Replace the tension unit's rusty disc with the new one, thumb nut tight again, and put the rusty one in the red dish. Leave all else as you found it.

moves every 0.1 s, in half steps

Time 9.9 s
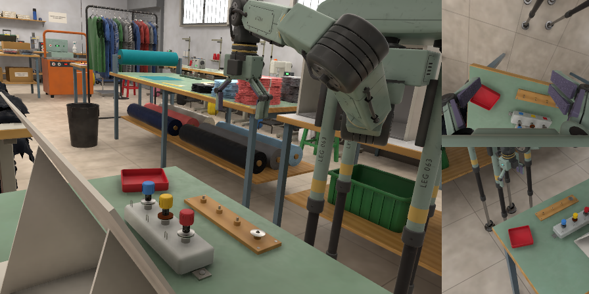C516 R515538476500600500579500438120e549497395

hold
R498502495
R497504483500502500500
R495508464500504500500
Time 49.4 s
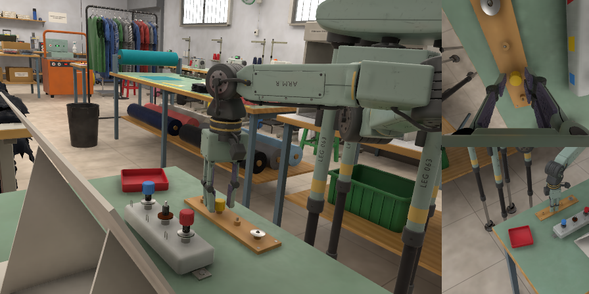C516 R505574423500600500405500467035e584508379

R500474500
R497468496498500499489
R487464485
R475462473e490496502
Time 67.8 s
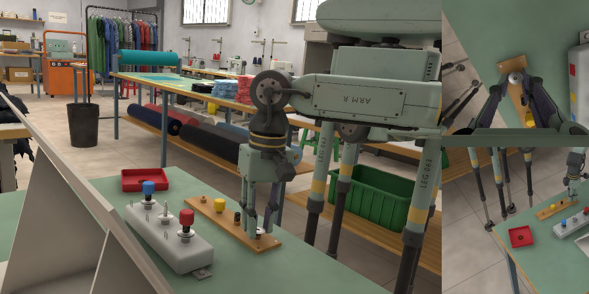C516 R523574399500600500405500468026e611515379

R489468499
R472456498
R445448494
R421448494
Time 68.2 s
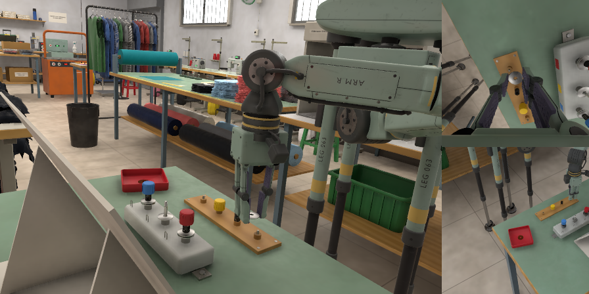C516 R517566398500600500405500468026e605510379

R404456493e404482497
R396466491
R396476491
R393482492
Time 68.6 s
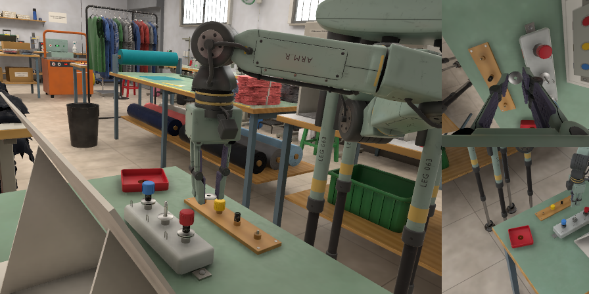C516 R499558397501600501405501468026e584507379

R407494492
R427508495
R455518497
R481518498
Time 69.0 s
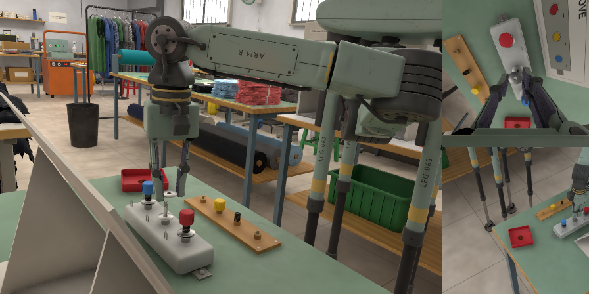C516 R481558396501600500405501468026e569507382

R496510498
hold
R500502500
hold
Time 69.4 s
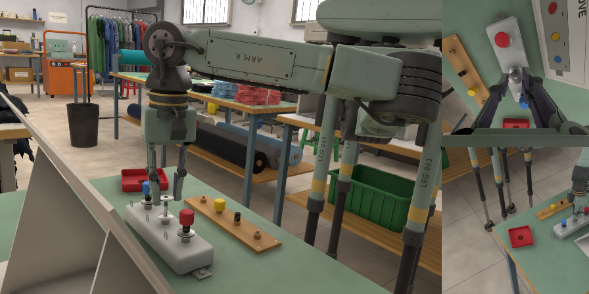C516 R480560395500600500405500468026e569508382

hold
R500504500
R501508498
R501510498
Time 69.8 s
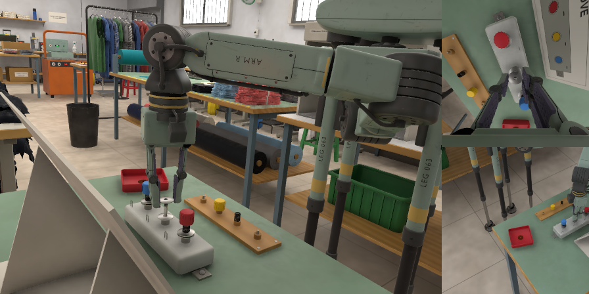C516 R480561395500600500405500468026e569508382

R500510500
R500512500
R500512500
R500510500
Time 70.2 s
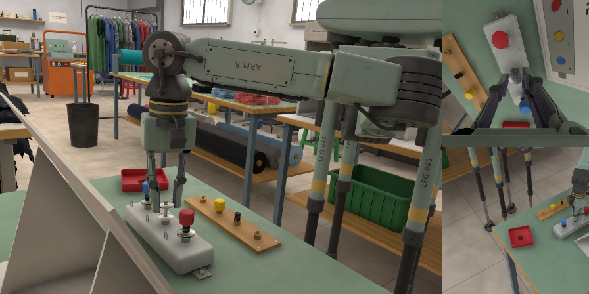C516 R480563395500600500405500468026e569509381

R500508500
hold
hold
hold
R500504500
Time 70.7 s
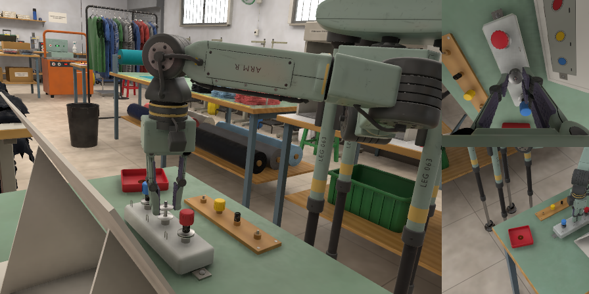C516 R480564395500600500405500468026e569510381

R500510500
R502514501
R500514500
R500512500
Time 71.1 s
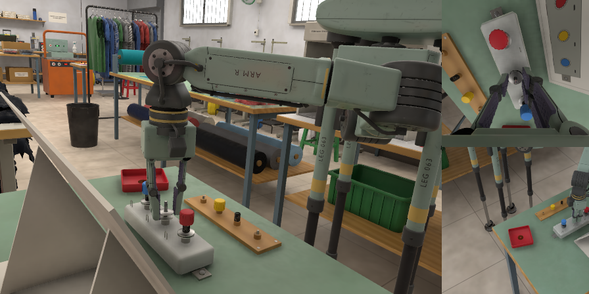C516 R480566395500600500405500468026e569511381

R500510500500500500510
R500506500499500502508
hold
hold
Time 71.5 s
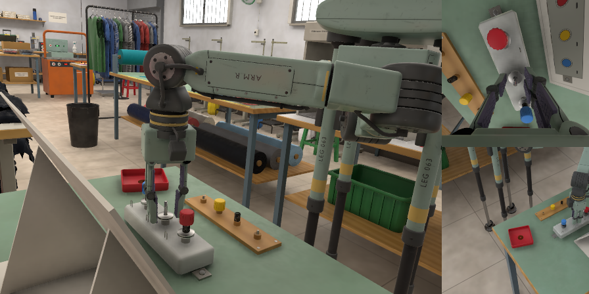C516 R480568395499600500405499468034e569512381

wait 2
R500492500
R500486500
R500478500
R500474500
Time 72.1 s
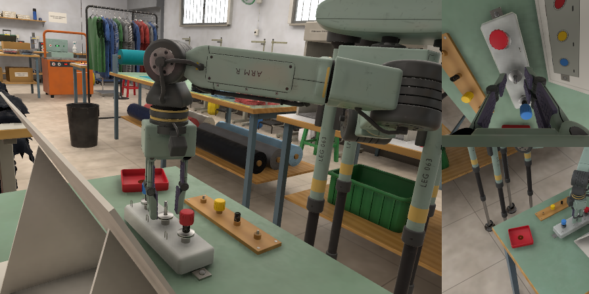C516 R480565395500600500405499468034e569510381

R500466500
R504464502501500498490
R522470510
R542482519e536492495
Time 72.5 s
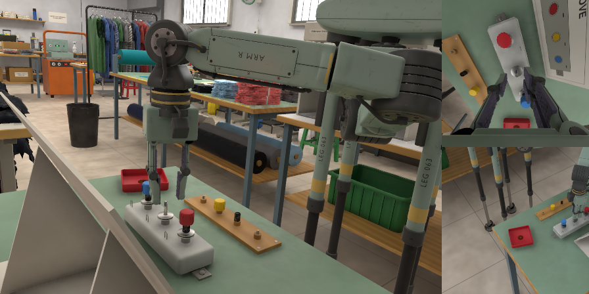C516 R481559396500600500405500468032e570507382

R563496530e556498489
R578510536e568502487
R583520539e572506487
R583526539
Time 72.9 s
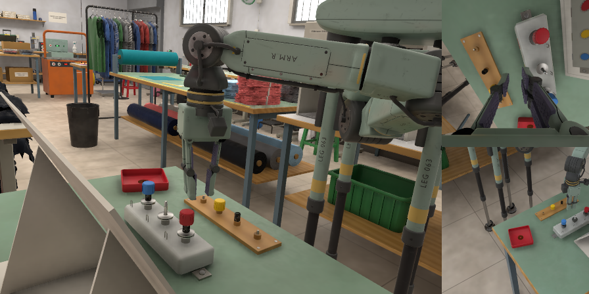C516 R494559402500600499405500468024e584507379

R580530537
R572534534
R556536526
R538534518
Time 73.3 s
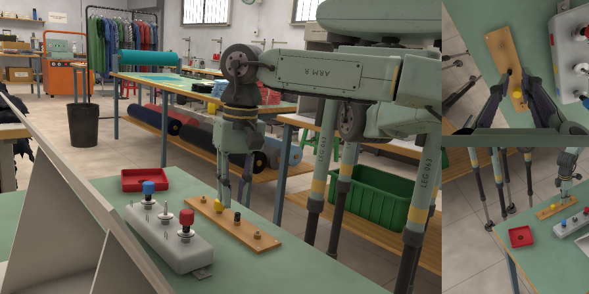C516 R512566410500600499405500468024e596509378

R515526509
R505516503
R500508500500500500500
hold
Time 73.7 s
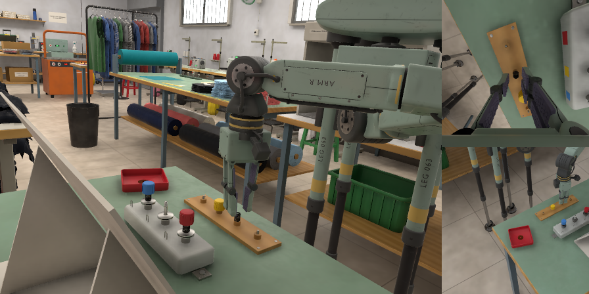C516 R514570411500600500405500468024e598510378

hold
R500500500
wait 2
R500506500
R500514500
R500518500
